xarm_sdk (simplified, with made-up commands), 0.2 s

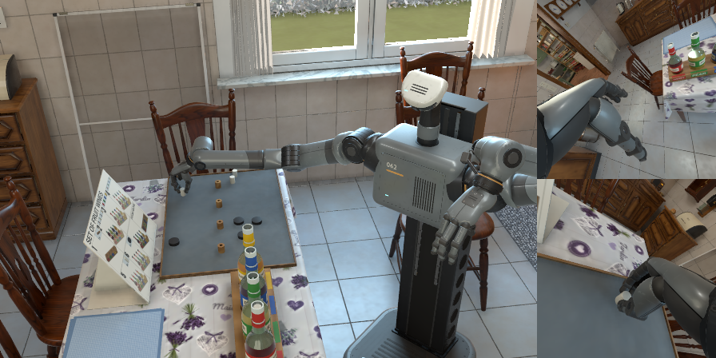R 309 -889 50, -1 0 -100, 36 -93 0, 11, tips 17 31 123, 25 59 125, 6 59 124, -13 40 60. L 461 298 459, 1 -1 -100, -99 17 -1, 96, tips 17 13 122, 29 -106 123, 6 -107 125, -18 -107 121. Base. Camera 1532 725 1321, -62 -58 -53, -66 75 -4
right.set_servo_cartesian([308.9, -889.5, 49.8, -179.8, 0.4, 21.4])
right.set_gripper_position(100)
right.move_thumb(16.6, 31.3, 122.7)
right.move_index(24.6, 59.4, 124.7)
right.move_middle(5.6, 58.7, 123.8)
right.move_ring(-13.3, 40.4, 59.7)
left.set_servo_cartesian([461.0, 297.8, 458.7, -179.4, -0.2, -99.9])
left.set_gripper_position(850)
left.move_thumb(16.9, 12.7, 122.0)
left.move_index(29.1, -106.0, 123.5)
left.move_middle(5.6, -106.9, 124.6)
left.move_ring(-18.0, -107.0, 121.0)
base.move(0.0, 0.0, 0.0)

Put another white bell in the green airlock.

right.set_servo_cartesian([342.8, -854.3, 72.8, -179.8, 0.4, 26.0])
right.set_gripper_position(0)
right.move_thumb(18.8, 46.7, 117.9)
right.move_index(23.8, 50.2, 121.3)
right.move_middle(5.6, 52.2, 121.0)
right.move_ring(-13.3, 41.4, 57.1)
left.set_servo_cartesian([460.9, 298.3, 458.7, -179.3, -0.3, -99.9])
base.move(0.1, -0.2, 0.0)
